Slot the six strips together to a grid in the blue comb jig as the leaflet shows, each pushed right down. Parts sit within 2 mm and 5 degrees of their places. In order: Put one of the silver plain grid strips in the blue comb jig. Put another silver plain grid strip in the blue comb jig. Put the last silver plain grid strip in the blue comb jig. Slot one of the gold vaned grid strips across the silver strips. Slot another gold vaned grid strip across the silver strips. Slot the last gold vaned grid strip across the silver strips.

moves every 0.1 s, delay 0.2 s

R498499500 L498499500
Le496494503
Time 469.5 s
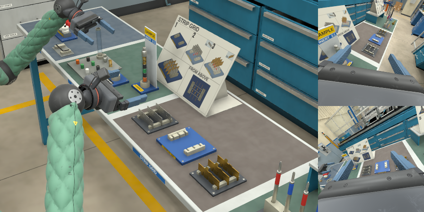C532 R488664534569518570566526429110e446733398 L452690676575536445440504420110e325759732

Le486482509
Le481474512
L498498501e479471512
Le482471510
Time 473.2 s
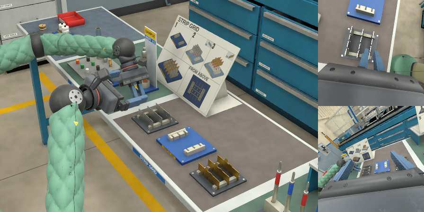C532 R488664533569519570566526429110e445732398 L490741632531582452415500447016e368720726

L499498500
hold
hold
hold
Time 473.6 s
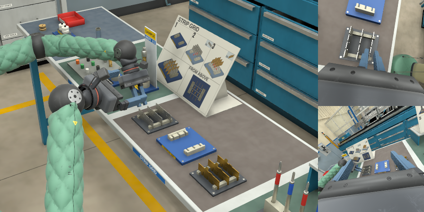C532 R488664533569518570566526429110e445732397 L491742631530582452415500447016e370721725

L498498501
L497497501
Le502498499
hold
hold
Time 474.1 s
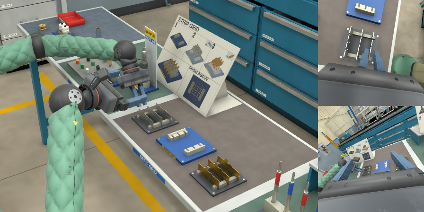C532 R488664533569519570566526429110e445732397 L490742631530582452415500447016e370721725

hold
L500502498
L502507495
L505514492
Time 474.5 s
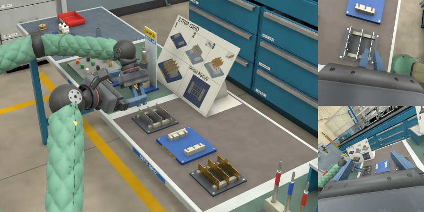C532 R488664533569519570566526429110e445732398 L490742631530582452415500447016e369720726

L506519489
L506519489
L505515491
L504511493
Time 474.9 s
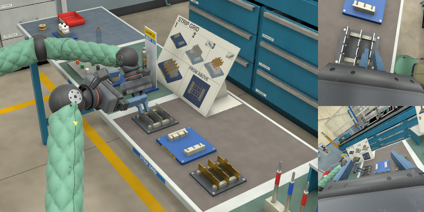C532 R488664533569519570566526429110e445732398 L493749627530582452415500447016e372723724

L502508495
L500504497
hold
L499499500
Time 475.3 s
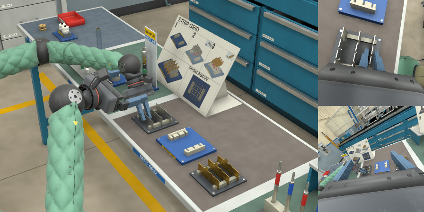C532 R488664533569519570566526429110e445732398 L495754624530582452415500447016e375726722

hold
hold
hold
L499498501500500500484
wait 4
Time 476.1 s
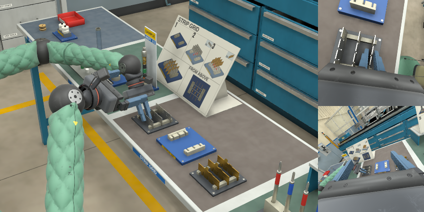C532 R488664533569519570566526429110e445732398 L495754624530582452415500447008e375726722

hold
L498495500
L498488500
L502477496
L508467489
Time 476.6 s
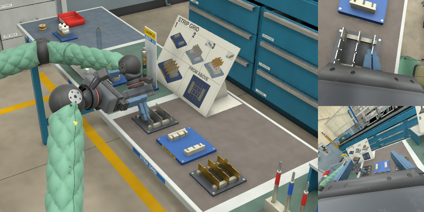C532 R488664533569519570566526429110e445732398 L495754624530582452415500447002e375726722

L516469479
L524480468
L530491461e541492469
L532495458
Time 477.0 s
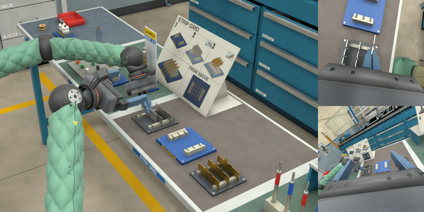C532 R488664533569518570566526429110e445732397 L499743620530582452415500447002e381720718

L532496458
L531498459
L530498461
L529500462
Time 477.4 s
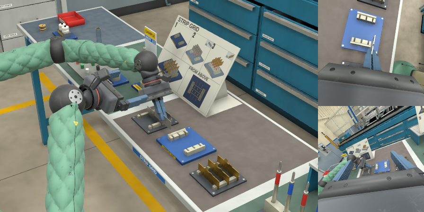C532 R488664533569519570565526429110e445732397 L513741602530582452415499447002e398717705

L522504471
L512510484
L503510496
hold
